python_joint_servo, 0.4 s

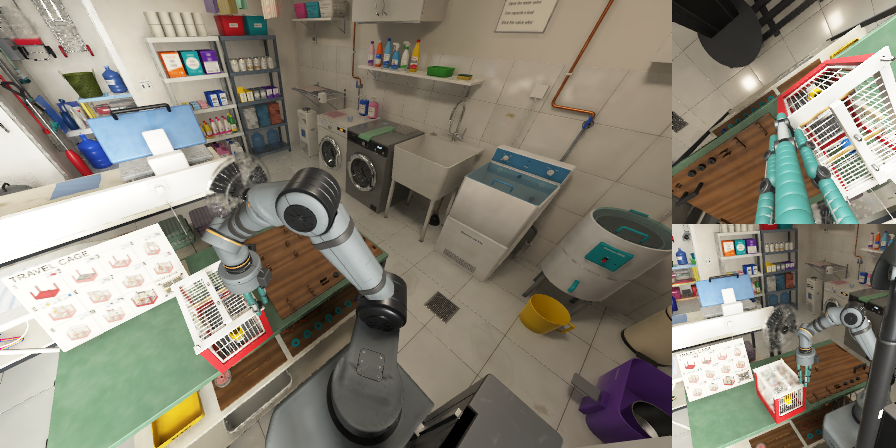R joints 55 -93 25 106 -16 58 -166, 427 86 213, 0 0 -100, -14 99 0, 31. Torso joints 847. Base. Camera 6 117 848, 59 -47 -66, -62 -78 0
arm.servo_j([0.968, -1.630, 0.428, 1.842, -0.278, 1.019, -2.893])
arm.gripper.move(0.031)
torso.move(0.847)
base.move(0.000, 0.000, 0.000)

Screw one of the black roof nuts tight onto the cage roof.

arm.servo_j([0.969, -1.631, 0.427, 1.843, -0.278, 1.018, -2.893])
arm.gripper.move(0.000)
